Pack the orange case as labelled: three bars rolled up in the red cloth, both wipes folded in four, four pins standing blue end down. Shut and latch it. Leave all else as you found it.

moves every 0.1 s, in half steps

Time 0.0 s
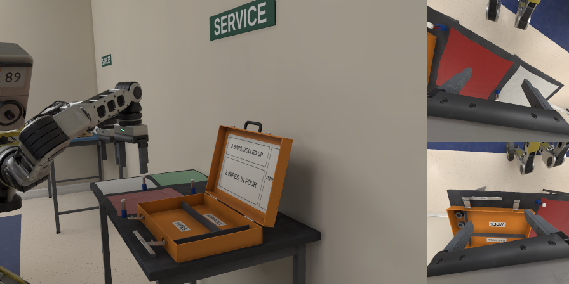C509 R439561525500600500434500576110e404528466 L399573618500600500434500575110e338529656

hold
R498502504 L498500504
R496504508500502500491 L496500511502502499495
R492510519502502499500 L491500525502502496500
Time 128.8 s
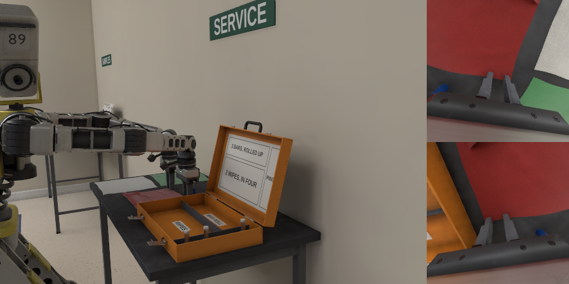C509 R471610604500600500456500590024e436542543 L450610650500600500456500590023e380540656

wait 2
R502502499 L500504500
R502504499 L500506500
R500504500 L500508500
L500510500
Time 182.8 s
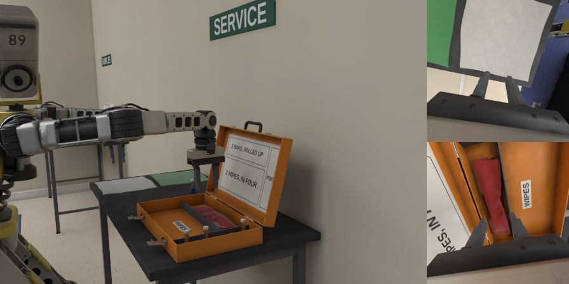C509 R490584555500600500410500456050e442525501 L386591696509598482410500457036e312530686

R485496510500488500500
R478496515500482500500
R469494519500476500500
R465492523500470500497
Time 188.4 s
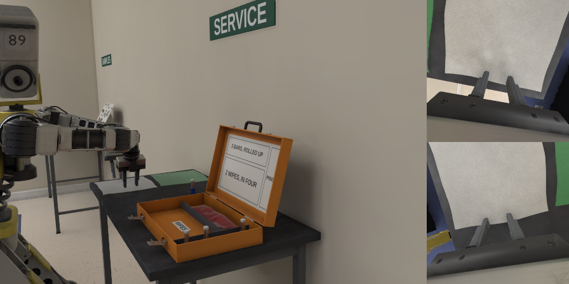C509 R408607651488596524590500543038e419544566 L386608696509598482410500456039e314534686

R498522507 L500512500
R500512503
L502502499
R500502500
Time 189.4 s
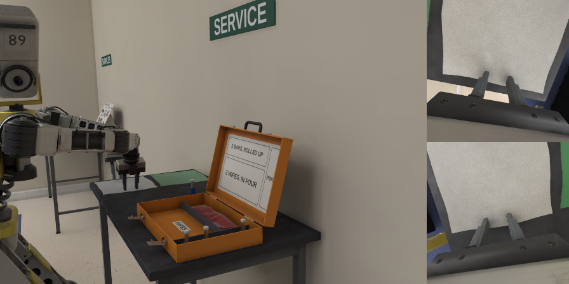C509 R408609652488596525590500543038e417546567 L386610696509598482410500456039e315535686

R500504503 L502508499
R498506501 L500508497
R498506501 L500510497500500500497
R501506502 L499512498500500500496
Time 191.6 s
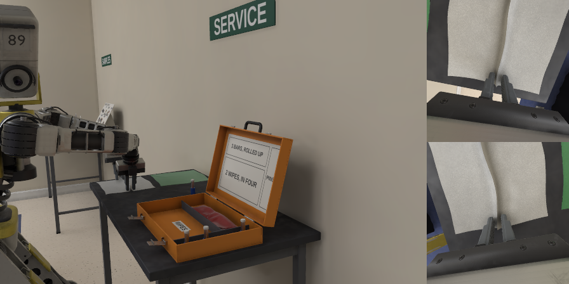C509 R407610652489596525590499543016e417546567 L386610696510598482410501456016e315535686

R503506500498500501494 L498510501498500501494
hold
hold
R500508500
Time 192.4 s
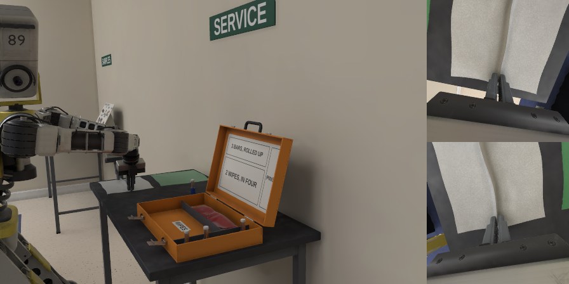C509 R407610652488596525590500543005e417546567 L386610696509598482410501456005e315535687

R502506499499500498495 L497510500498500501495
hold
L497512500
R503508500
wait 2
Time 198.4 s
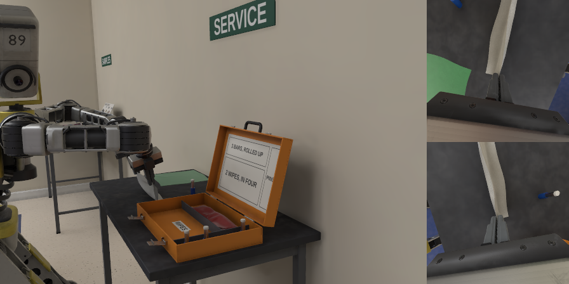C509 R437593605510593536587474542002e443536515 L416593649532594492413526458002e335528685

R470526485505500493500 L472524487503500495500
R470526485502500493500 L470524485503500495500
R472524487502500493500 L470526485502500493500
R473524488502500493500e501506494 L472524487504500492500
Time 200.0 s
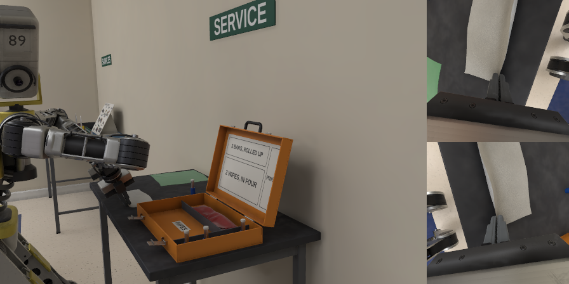C509 R417608595523588542582459540002e442546512 L396608639545590498418540460002e321537687

hold
hold
hold
R500500500500500500510 L500500500500500500510
hold
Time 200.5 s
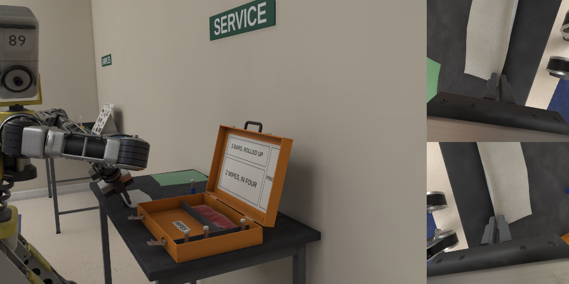C509 R417608595523588542582459540012e442546512 L396608639544590498417540460012e321537687

hold
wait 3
R499500498 L497500500
R496500498498500504500 L495500497498500504500
R491502495495500509500 L488500494496500508500
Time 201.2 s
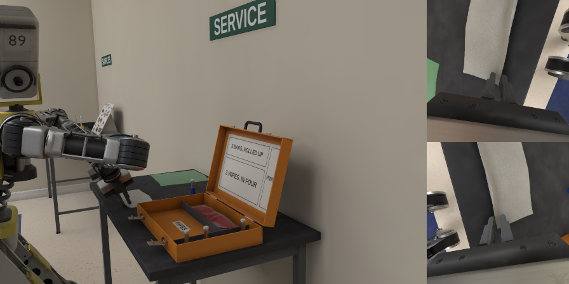C509 R416608595521589541583461540012e442546512 L395608638543590497417538460012e321537687

R483502491494500515500 L483500491493500513500
R477500490492500516500 L479500489492500516500
R476498489492500516500 L479500489492500516500
R479492489494500515500 L477494490494500515500
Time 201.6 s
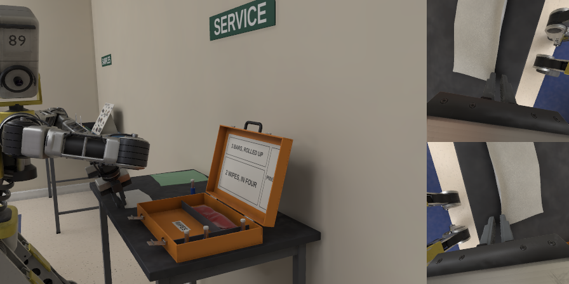C509 R411608593511593536587474542012e442546512 L390608636532594492413526458012e321536687

R483480491494500512500 L483480491494500512500
R488468494495500509500e502474503 L489468493495500509500
R493462498496500508500 L495460497496500508500
R497464500497500505500 L497464500498500507500
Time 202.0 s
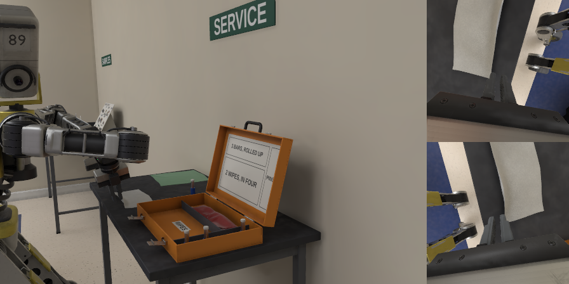C509 R409601592504594533588481543012e443541511 L388601635526596489412519457012e320533687

R502474499498500504500 L498476501498500504500
R500486500 L500486500
L500494500
hold
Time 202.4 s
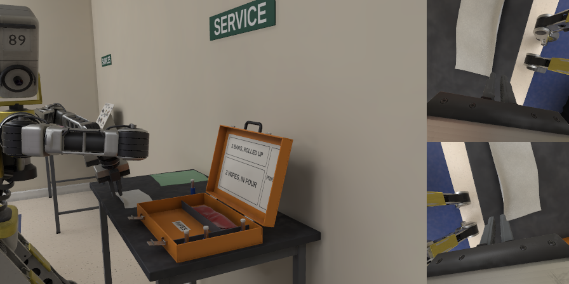C509 R409599591503594533589482543012e443539511 L388598635525596489411518457012e320532687

hold
R501500502497498500500 L502500503501502502500
R501498504497496500500 L503498508502504503505
R502498506496492498500 L505496516505508503500
R502498509495488497504 L507496525508514504512
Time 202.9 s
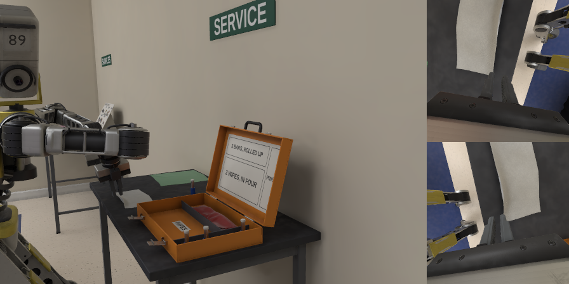C509 R409598592503595531587482546012e443539512 L388598637522597490410517461017e321531687

R503496513492484496500 L509494534511518504500
R504496518489478496500 L511490540513522507508
R505494519488474494500 L514490543516524508500
R505494519488474494505 L515490544517526509507
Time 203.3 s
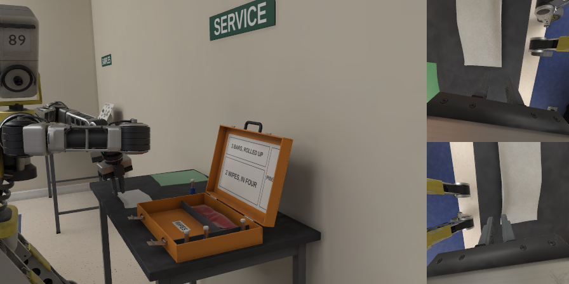C509 R410598596502597524578484560016e443536519 L391596645517598496404516477032e322530687

R503494520486474496500 L513490546517526509500
R503494520486474496500 L513490546516526508507e518486496
R505494522488474494500 L513490546516526508500e518486496
R505494519488474494504 L513488546517526509507e516486498
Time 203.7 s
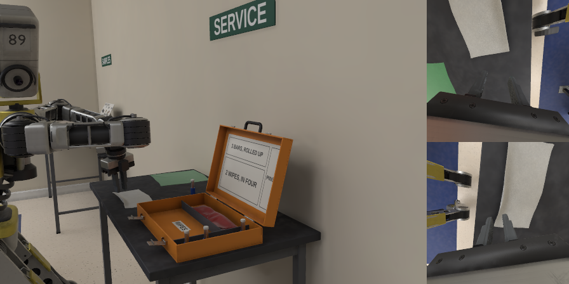C509 R411596600502599515564488576021e441533527 L394594655511599506401511498046e326527686

R505494519488474494500 L513490546517526509500
R505494519488474494503 L513492546516526508507
R505496519488474494500 L518492545515526506500
R505496519488476494500 L522494541514526504506
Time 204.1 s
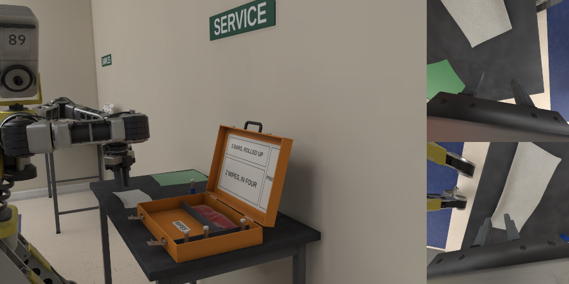C509 R412595604503600506547493588028e439531535 L397592665507598516402504519060e329525686

R506498521489474496500 L527500537511528501500
R503500520490472497504 L533504535510530500505
R503502520493472498500 L536506533507530499500
R505504519496472498500 L539506530505530496506
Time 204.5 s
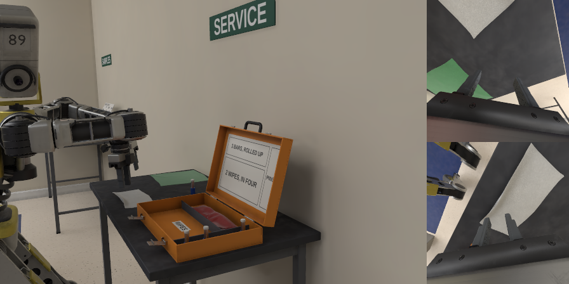C509 R413595609505600500528499596032e436531542 L404593673510597521408501540071e332525685

R505508519497472500500 L541508529506530495500
R505510519498470501504 L541510529506532495505
R504512518500470503500 L541510529506532495500
R504512518500470503500 L541508529503530495505
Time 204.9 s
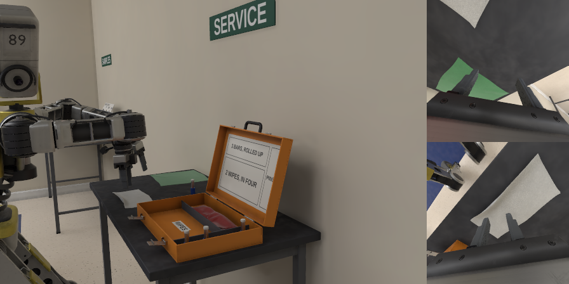C509 R414597613505600499506501600036e435532546 L412595679518596522420502561082e334527685

R502510519501472502500 L541508529503530495500
R503510520501472502504 L541508529506530495506e518502496
R504510518500470503500 L542510528506530495500e519498495
R504510518500470503500 L541510529505530496505e519502495
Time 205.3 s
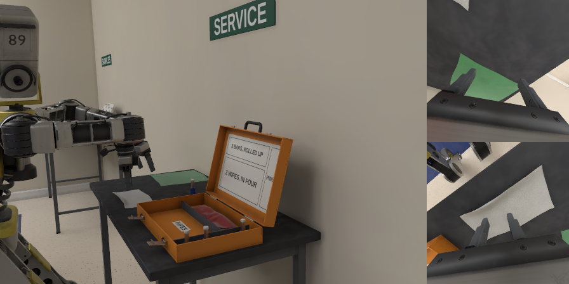C509 R415599617503600500484501599040e434534548 L421597685526594520436501577093e338527684

R504510518500472503500 L540510527505530496500e518510496
R502512519500474503504 L538512526505526496500
R502516516501476502500 L534520524505520496500
R503522513501478502500 L529526520503516498500
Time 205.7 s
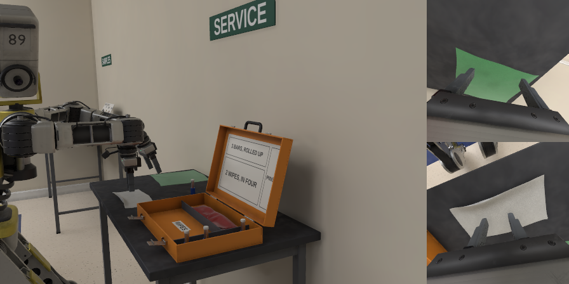C509 R415602620501600500465500594044e432536551 L430600691532593517452500588098e342530683

R503524510501484502500 L525528516500510497500
R502526506500490500500 L523528513500504497503
R501524502500496500500 L516526510
R498522501 L512522508
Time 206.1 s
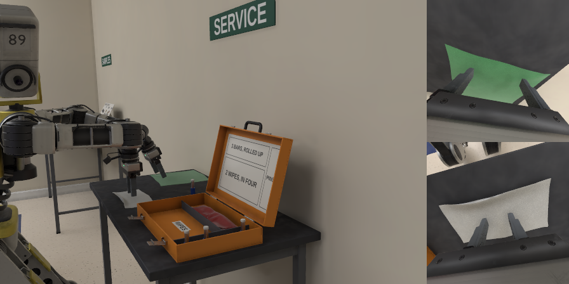C509 R416607622500600500457500590044e431539552 L434606694534593516457500590101e347534682

R500514500 L508516504
R500508500 L507508502
hold
hold
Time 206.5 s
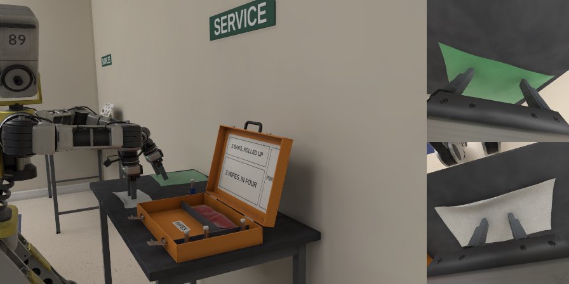C509 R415610622500600501457499590044e431541552 L436608695534593516456500590101e349535681

hold
R500502500
R500504500
R500506500
hold
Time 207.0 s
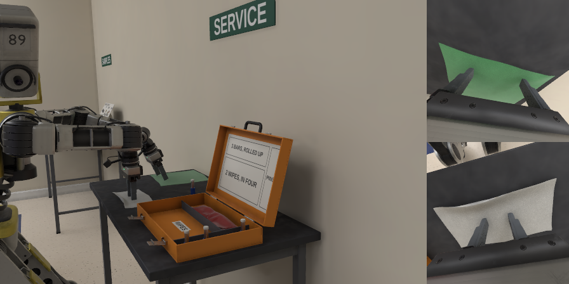C509 R416610622500600501457499590044e431541552 L436608695534593516456500590101e348535681

R500504500
R500504500
R500504500
hold
R500506500500498500494 L500502500
hold
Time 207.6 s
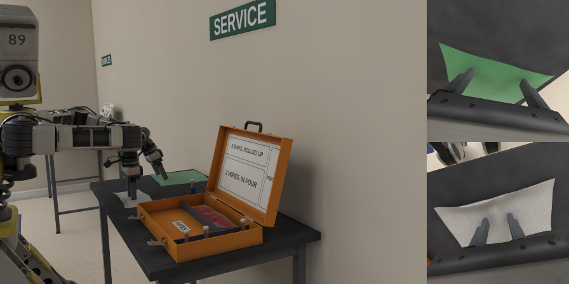C509 R416611622500600501456500590038e430541553 L436608695534592516456500590101e348535681

hold
hold
R500506500500500500494
hold
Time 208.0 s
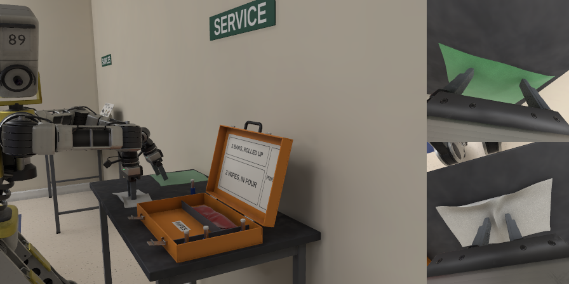C509 R416611622500600500456500590032e430541553 L436608695534593516456500590101e348535681

hold
hold
R500506500501500502495
hold
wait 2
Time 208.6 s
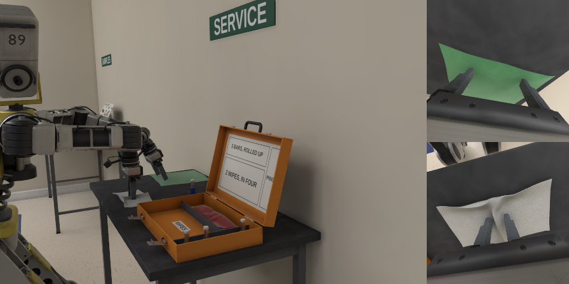C509 R416611622500600501456499590028e430541552 L436608695534593516456500590101e348535681

R500506500500500500494
hold
hold
hold
R500506500500500500494
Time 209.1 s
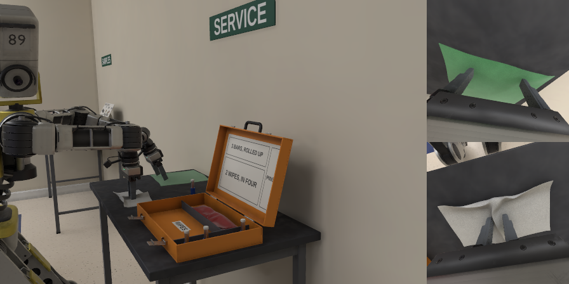C509 R416611622500600500456500590022e430541553 L436608695534592516456500590101e348535681

hold
hold
hold
R500506500500500500494
hold
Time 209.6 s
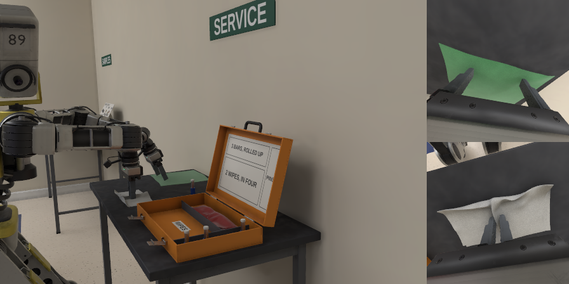C509 R416611622500600500456500590010e430541553 L436608695534592516456500590101e348535681

hold
hold
R500506500500500500497
hold
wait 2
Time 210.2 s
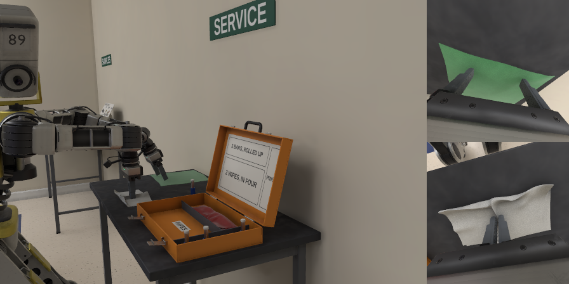C509 R416611622500600500456500590005e430541553 L436608695534592516456500590101e348535681

R500506500500500500495
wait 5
R499504498
R499502498
R500496500
